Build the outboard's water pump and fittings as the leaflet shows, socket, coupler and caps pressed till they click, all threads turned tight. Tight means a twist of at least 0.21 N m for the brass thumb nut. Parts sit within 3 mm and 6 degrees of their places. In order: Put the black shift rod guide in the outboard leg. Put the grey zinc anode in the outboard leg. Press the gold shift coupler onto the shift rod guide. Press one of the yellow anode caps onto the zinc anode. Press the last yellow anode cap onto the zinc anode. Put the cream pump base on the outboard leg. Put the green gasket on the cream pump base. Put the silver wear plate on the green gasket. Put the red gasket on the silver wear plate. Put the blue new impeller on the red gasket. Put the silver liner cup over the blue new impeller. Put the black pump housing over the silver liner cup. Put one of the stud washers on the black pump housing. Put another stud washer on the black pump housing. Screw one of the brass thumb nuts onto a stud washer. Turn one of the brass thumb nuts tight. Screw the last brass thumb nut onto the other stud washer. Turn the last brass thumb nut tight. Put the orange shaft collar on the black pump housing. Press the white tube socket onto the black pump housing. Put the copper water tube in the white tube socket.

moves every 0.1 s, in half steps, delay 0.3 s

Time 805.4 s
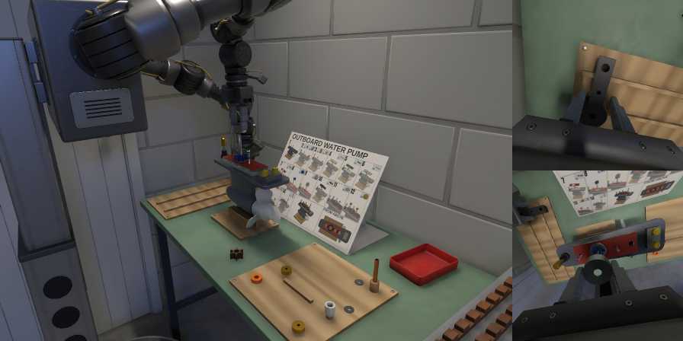C520 R485564516500600500558500418047e512471466 L485634597500600500419500442042e435529582

L500512498
L500514498
L500512502
L500512502
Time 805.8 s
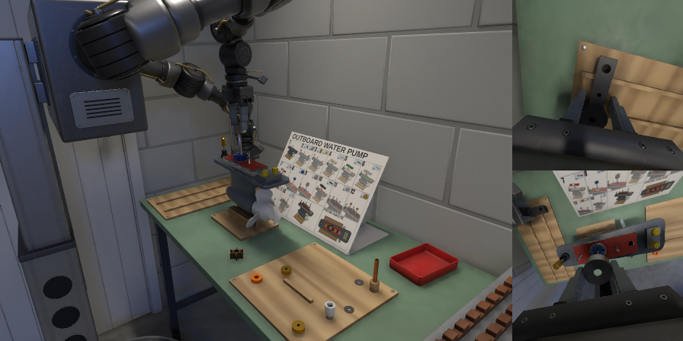C520 R485564516500600500558500418047e512471466 L485637597500600500419500441042e436531581

hold
L500504498
hold
L500500498500500500474
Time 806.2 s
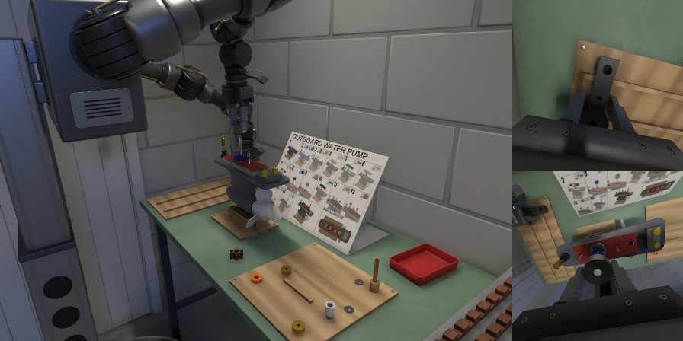C520 R485564516500600500558500418047e512471466 L485639597500600500419500441042e436534578

hold
hold
hold
hold
hold
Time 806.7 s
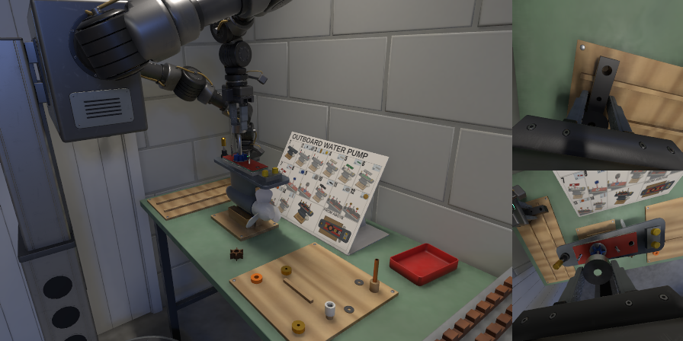C520 R485564516500600500558500418047e512471466 L485640597500600500419500442028e436534578

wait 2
R500500500
R500504500
R500508500
R500510500
R500510500
R500512500
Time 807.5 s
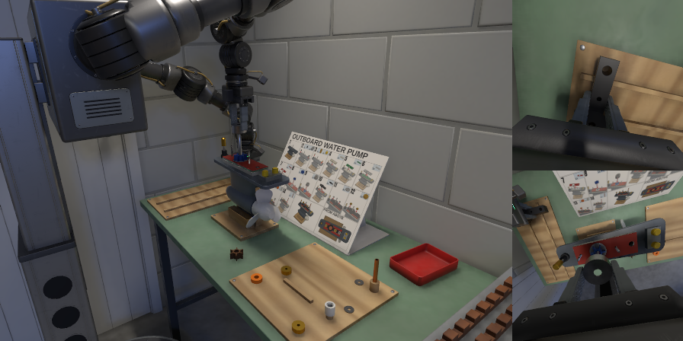C520 R485564516500600500558500418047e512471466 L485640597500600500419500442026e436534578

R500512500
R500512500
R500512500
R498512498
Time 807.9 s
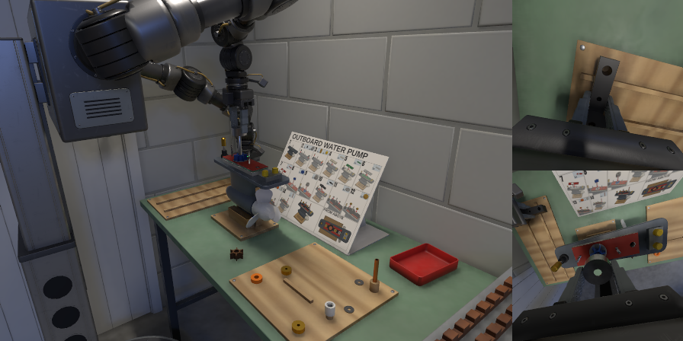C520 R485567516500600500558500418047e512473466 L485640597500600500419500442026e436534578

R498512498
R498512500
R500512500
R500512500
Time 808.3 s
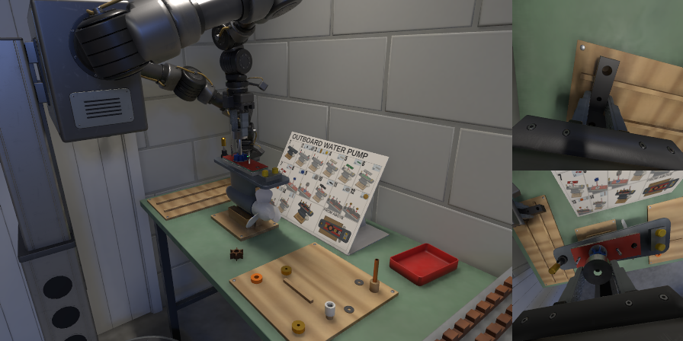C520 R485569516500600500558500418047e513474467 L485640597500600500419500442026e436534578

R500512500
R500512500
R500512500
R500512500
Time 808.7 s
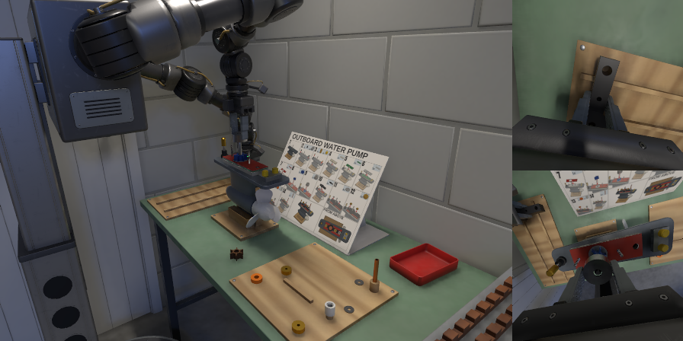C520 R485572516500600500558500418047e513476467 L485640597500600500419500442026e436534578

R500512500
R500512500
R500512500
R500512500
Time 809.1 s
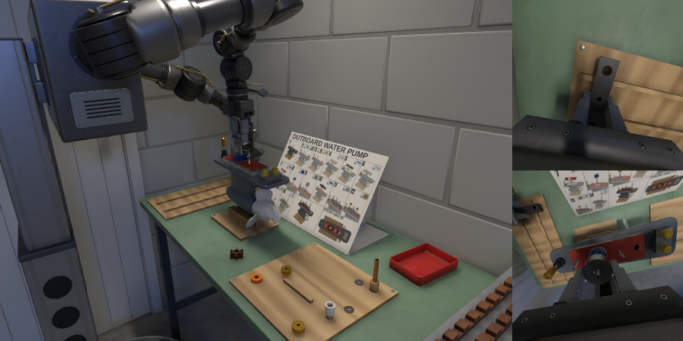C520 R485574516500600500558500418047e513478468 L485640597500600500419500442026e436534578

R500512500
R500512500
R500512500
R500512500
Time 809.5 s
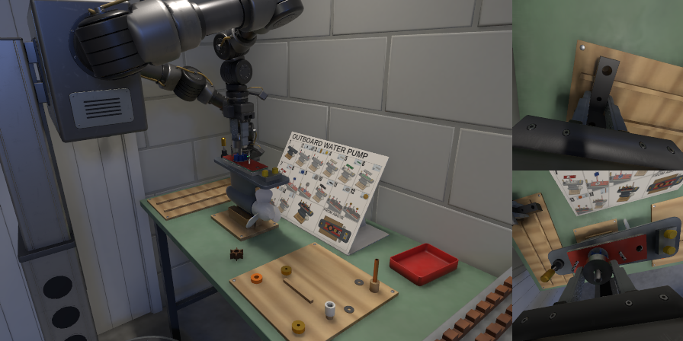C520 R485576516500600500558500418047e513480469 L485640597500600500419500442026e436534578

R500512500
R500512500
R500512500
R500512500
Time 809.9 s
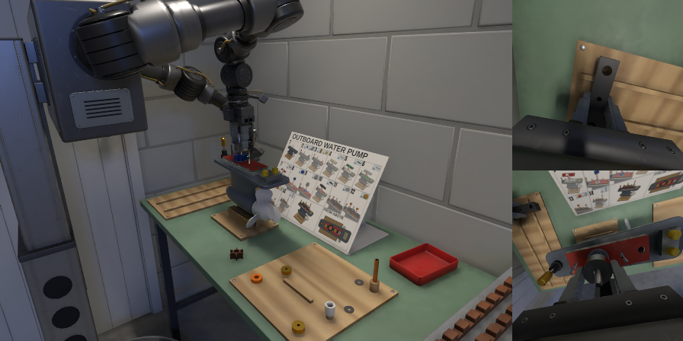C520 R485579516500600500558500418047e514482469 L485640597500600500419500442026e436534578

R500512500e497502505
R500512500
R500512500
R500512500
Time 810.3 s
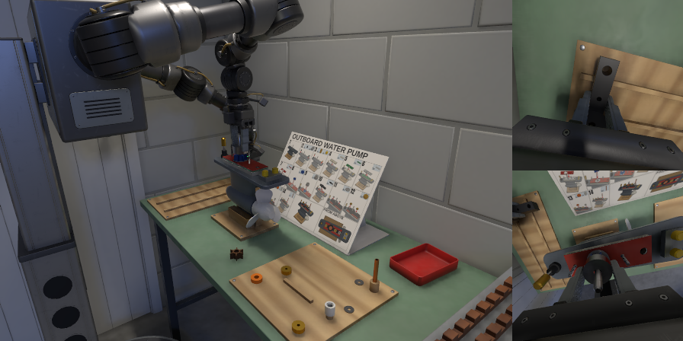C520 R485581516500600500558500418047e514484469 L485640597500600500419500442026e436534578

R500514500
R500512500
R500512500
R500512500
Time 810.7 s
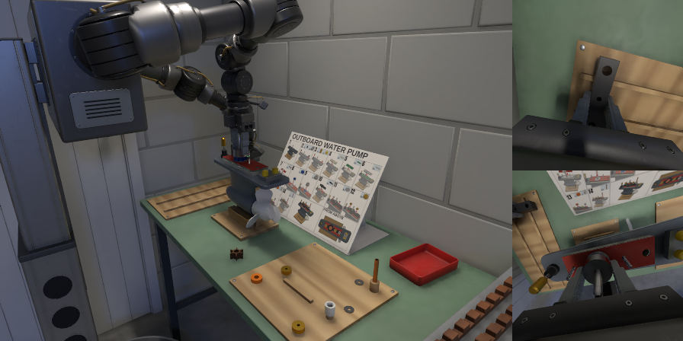C520 R485584516500600500558500418047e513485470 L485640597500600500419500441026e436534578

R500512500
R500512500
R500510500
hold
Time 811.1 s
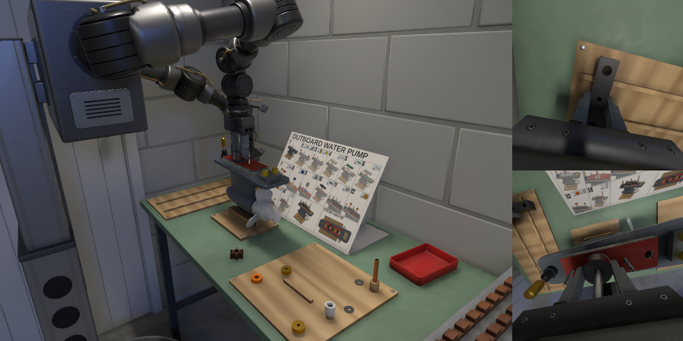C520 R485586516500600500558500418047e514486471 L485640597500600500419500442026e436534578

R500500500
hold
hold
hold
hold
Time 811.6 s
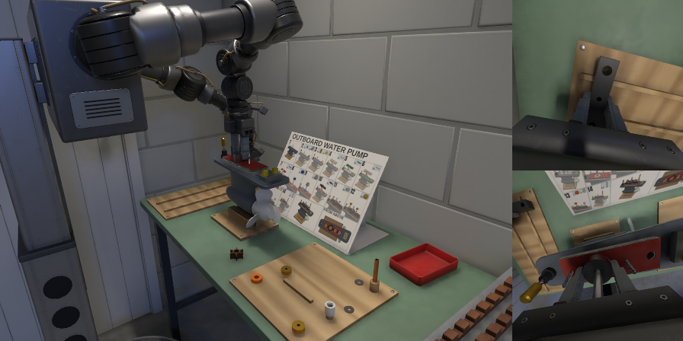C520 R485587516500600500558500418047e514488471 L485640597500600500419500442026e436534578

hold
R500498500500500500512 L500490500
R500496500 L500476500
R500488500 L500454498
R500476498 L501432494
R500452498 L500408480
R498428498 L503392469
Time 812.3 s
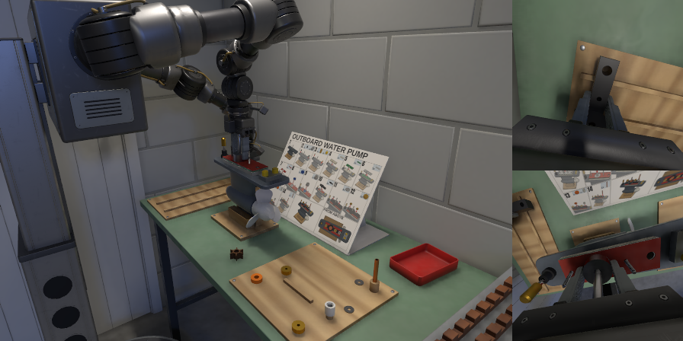C520 R485587516500600500558500418052e514488471 L485638597500600500419500442026e436533580

R500404498 L502388455
R501396496500502500500 L502390445
R510408486500506500500 L502396433e498424513
R523434471500510500500 L503400426
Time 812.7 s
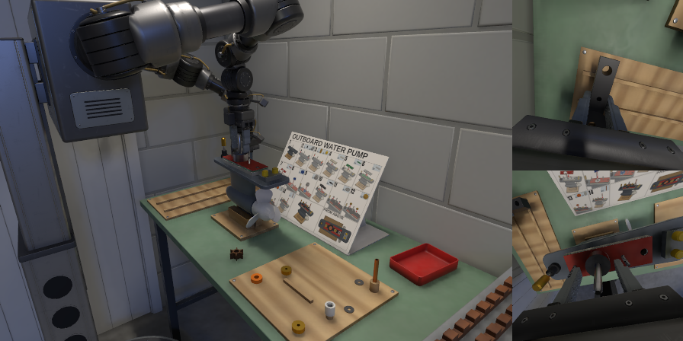C520 R485577516500600500558500418059e513479468 L485620593501600500419501441026e432517590

R544468450500514500500 L504406420
R563498430498518500500e539494424 L507410415
R574524416498522500500e547514412 L508414407e526438475
R578540411500522500500e547524408 L508418405e528430465
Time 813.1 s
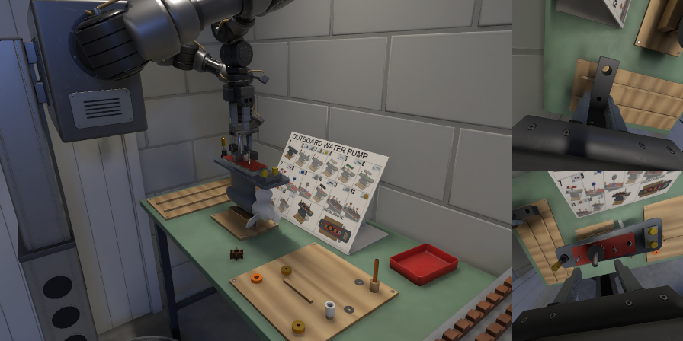C520 R487562514500600500555500416059e514470463 L485603582501600500419501442026e432506592

R576550411500522500500 L507424403e531426456
R574556414500522500479 L507426399e532428450
R572562414500524500500 L506430395e533440445
R571564416500524500500 L506434395e531448444
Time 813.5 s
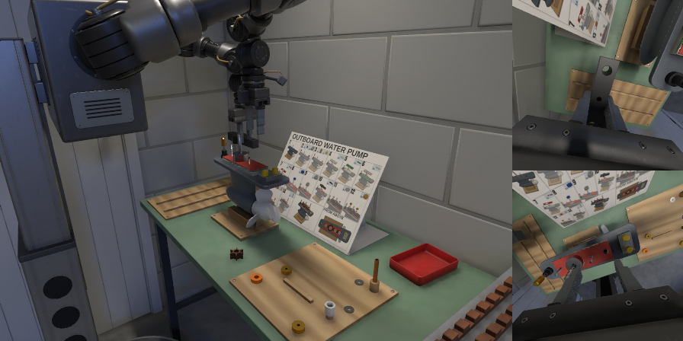C520 R500565500500600500544500410059e522472447 L487587566501600500419501441026e435494588

R571566416500524500500 L506438395e531442434
R573568420500522498500 L507440391e531442425
R571570418500522498500 L507444389e531452423
R569572419500522498500 L506452387e531468423
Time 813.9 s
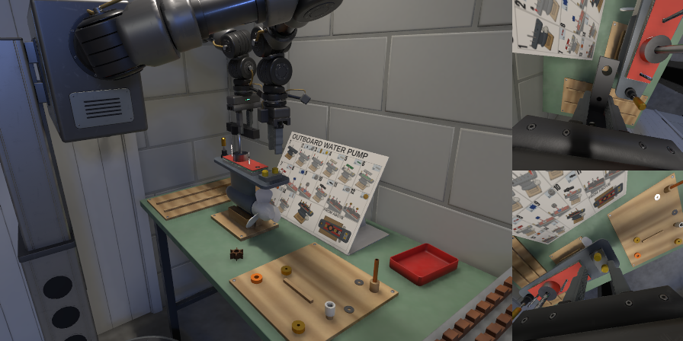C520 R513576484500600500530500405038e529480431 L488574547500600500419500441026e441483579

R568572423500524500500 L507460391e529474422
R568574423500524500500 L508472395e525468414
R568576423500524500500e499560437 L507488411e521478425
R568578423500522498500e495566438 L502506431e518494442
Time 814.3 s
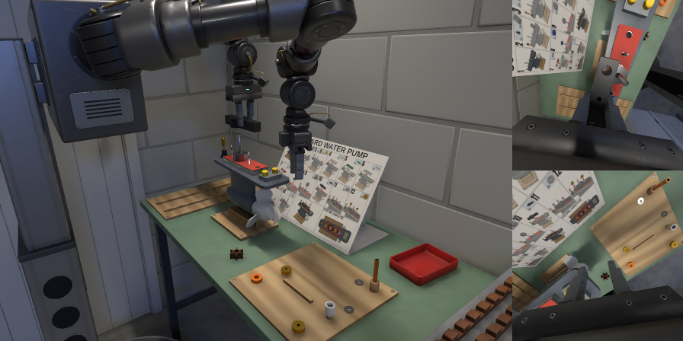C520 R527589468500600500515500401038e532489416 L490563526500600500419500441026e446473565

R566580425500522498500 L501518461
R562580428500522498500 L500522486
R561580430500524498500 L500516502
R561584432500524498500
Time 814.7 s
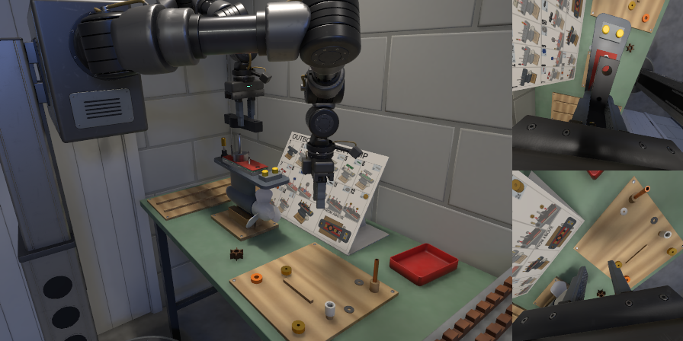C520 R540604454499600500500500400038e532500404 L491561509500600500419500442026e451470551

R559586433500524498500
R556588435500522500500
R544584450502518500500
R531574468502514498500
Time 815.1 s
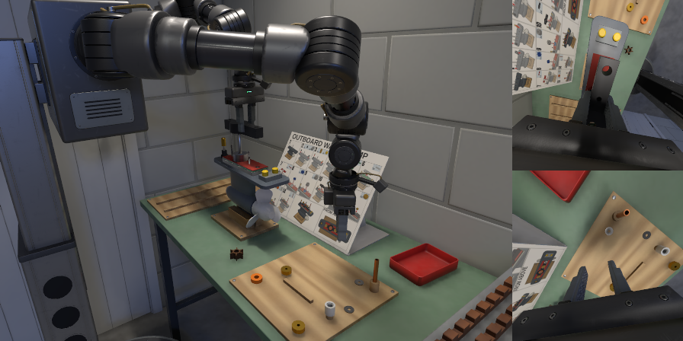C520 R552619441500600500485500401038e530511398 L491564507500600500419500442026e452472550

R516554485500508498500
R506536497500504498500
R500518500 L498498500
hold
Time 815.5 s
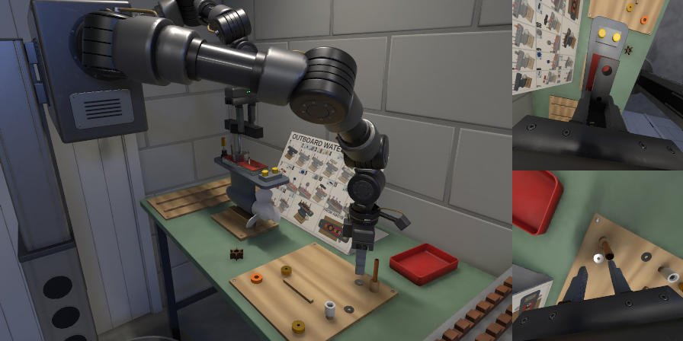C520 R561636430499600500473500404038e529522399 L491564507500600500419500442026e452472550

hold
hold
hold
hold
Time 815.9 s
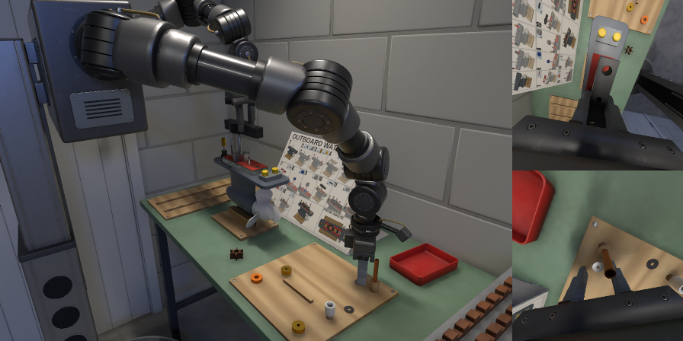C520 R561641430500600500471500404038e528526401 L491564507500600500419500442026e452472550

R498498502
hold
hold
hold
R498500502
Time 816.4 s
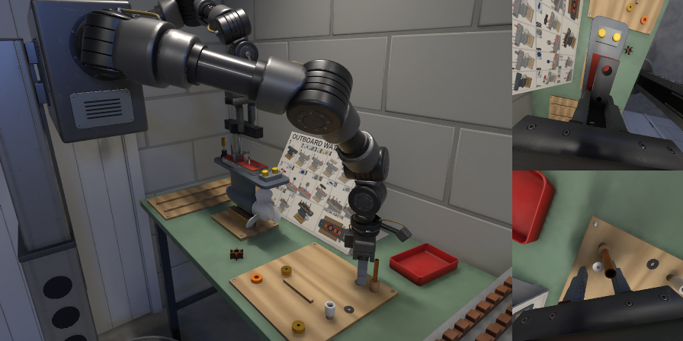C520 R561640430500600500471500404038e528526401 L491564507500600500419500442026e452472550

R496502503
R494504503
R492506501
R494508501
R496508501
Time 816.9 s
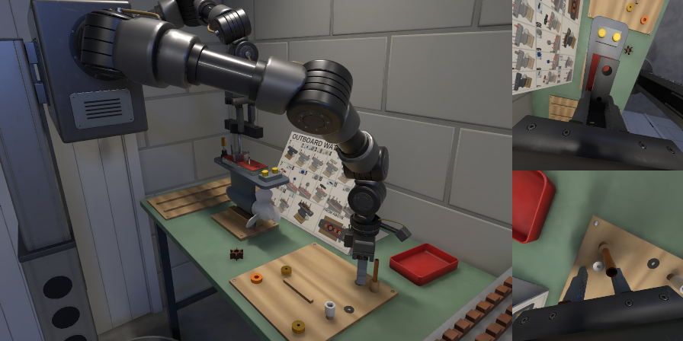C520 R561641430500600500471500404038e528526401 L491564507500600500419500442026e452472550

R498508500
R498510500
R500510500
R500508500
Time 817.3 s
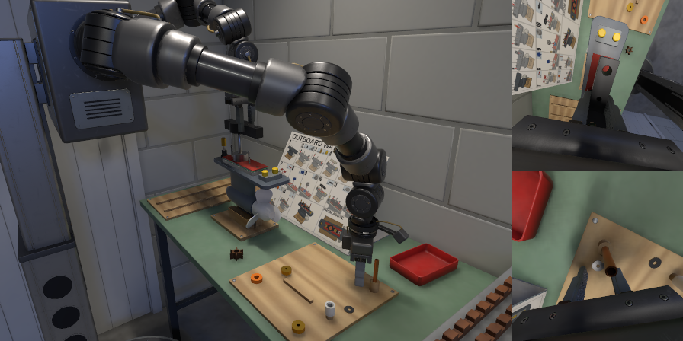C520 R560642430500600500471500404038e528527402 L491564507500600500419500442026e452472550

R500504500
R500504500
R500504500
R500506500
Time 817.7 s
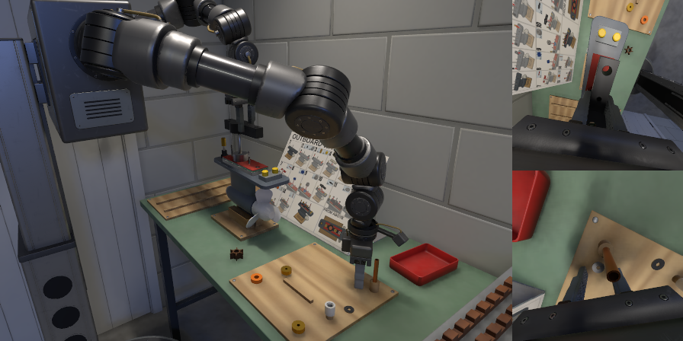C520 R560644430500600500471500404038e528528402 L491564507500600500419500442026e452472550

hold
R500500500
hold
hold
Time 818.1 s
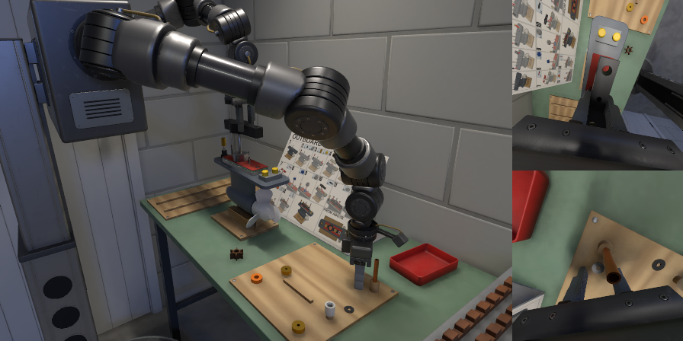C520 R560644430500600500471500404038e528529403 L491564507500600500419500442026e452472550

hold
hold
hold
R500500500500500500474
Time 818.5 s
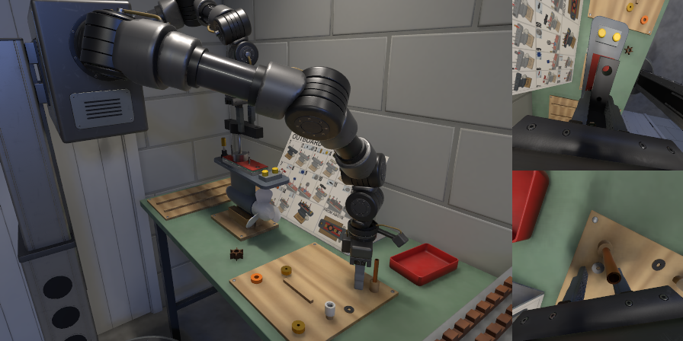C520 R560644430500600500471500404038e528529403 L491564507500600500419500442026e452472550

hold
hold
hold
hold
hold
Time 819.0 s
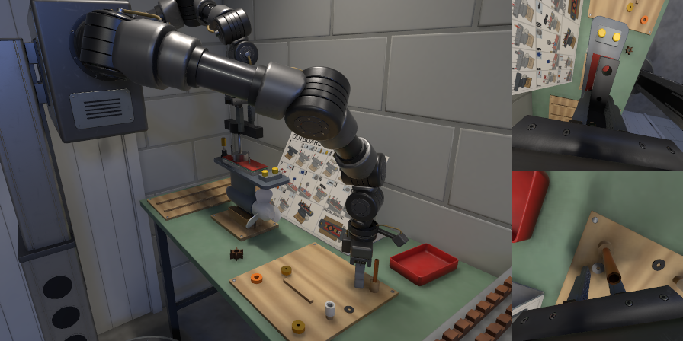C520 R560644430500600500471500404022e528529403 L491564507500600500419500442026e452472550

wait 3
L500502500
L500506500
L498510500
L498510500
L498510500
L500510500
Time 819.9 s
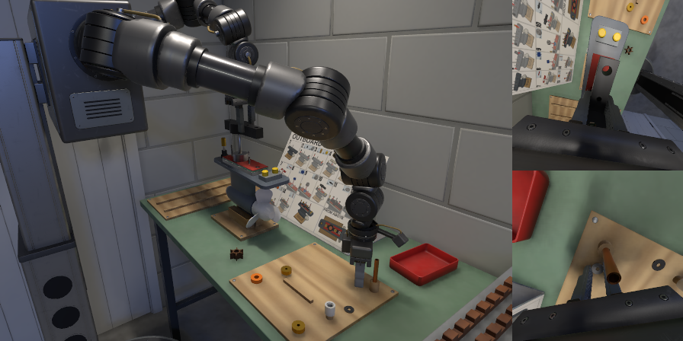C520 R560644430500600500471500404021e528529403 L491564507500600500419500442026e452472550

L500512500
L500512500
L500512500
L500510500
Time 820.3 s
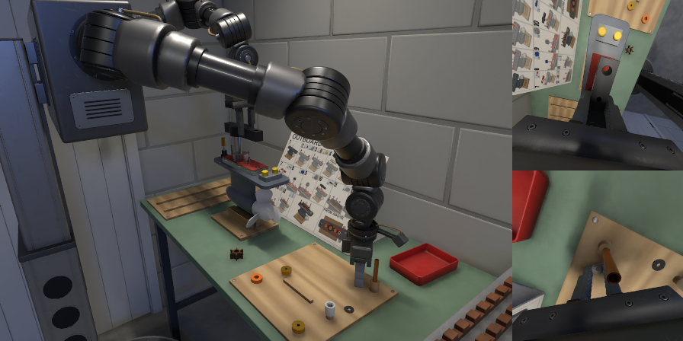C520 R560644430500600500471500404021e528529403 L491567507500600500419500442026e453474550

L498510500
L498510500
L498512500
L500512500
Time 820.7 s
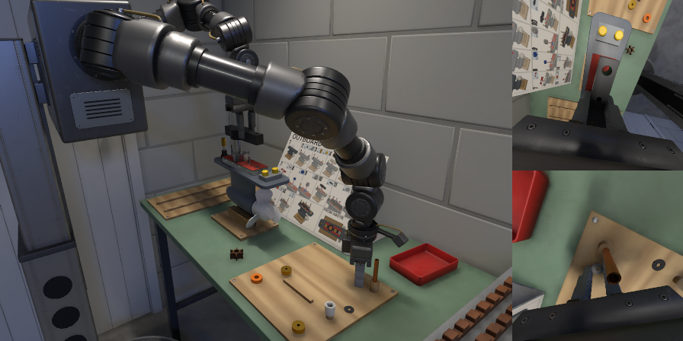C520 R560644430500600500471500404021e528529403 L491569507500600500419500442026e453476550

L500512500
L500512500
L498510500
L498510500
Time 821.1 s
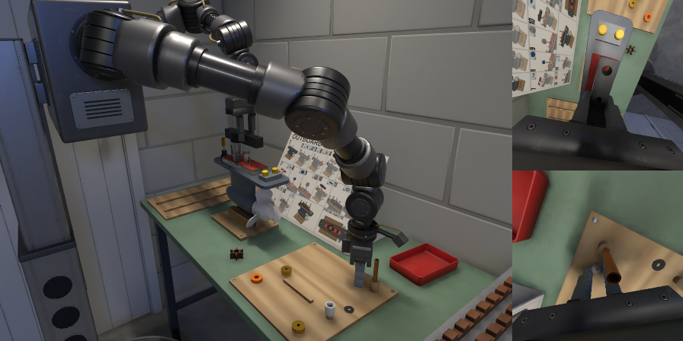C520 R560644430500600500471500404021e528529403 L491572507500600500419500442026e454478550

L498510500
L500512500
L500512500
L500512500
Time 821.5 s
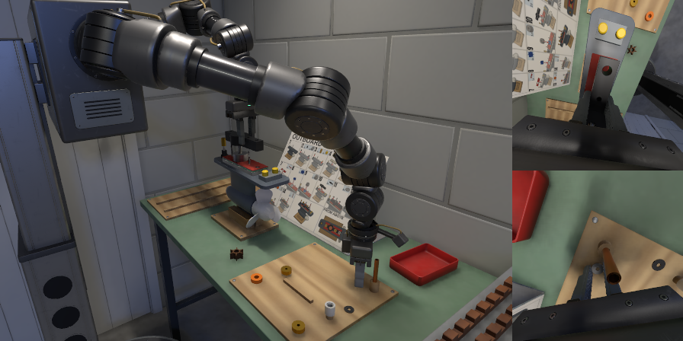C520 R560644430500600500471500404021e528529403 L491574507500600500419500442026e454479550

L500510500
L500510500
L498512500
L498512500
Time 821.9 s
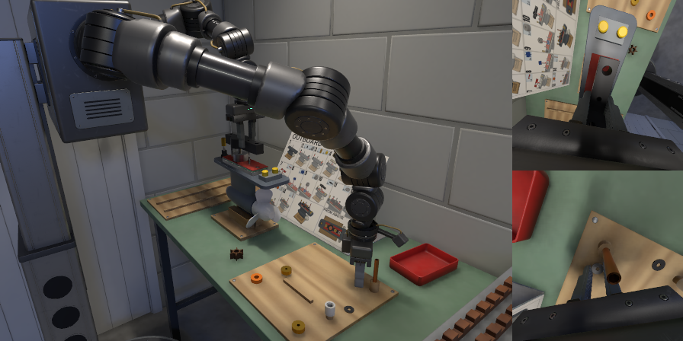C520 R560644430500600500471500404021e528529403 L491576507500600500419500442026e455481550

L498512500
L500510500
L500510500
L500510500
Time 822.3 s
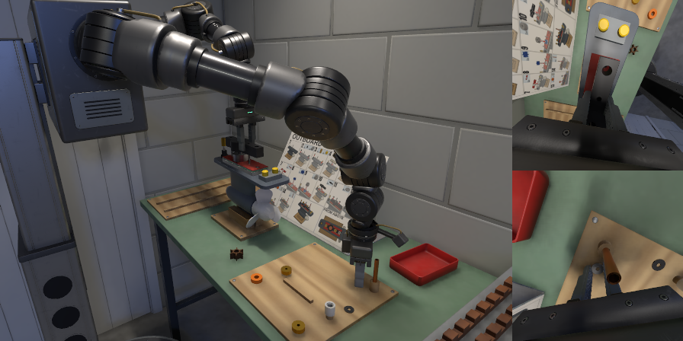C520 R560644430500600500471500404021e528529403 L491579507500600500419500442026e455483550

L500512500
L498512500
L498510500
L498510500
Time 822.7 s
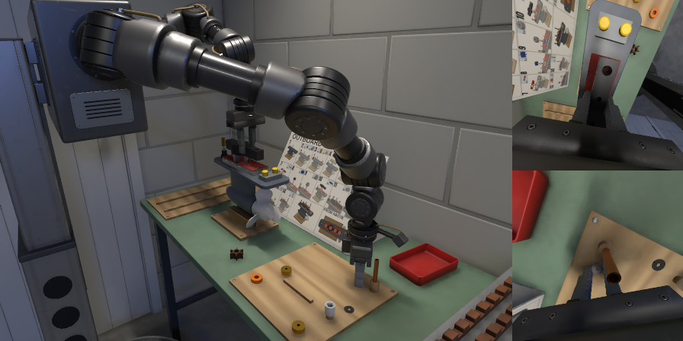C520 R560644430500600500471500404021e528529403 L491581507500600500419500442026e455485550

L500510500
L500512500
L500512500
L500512500
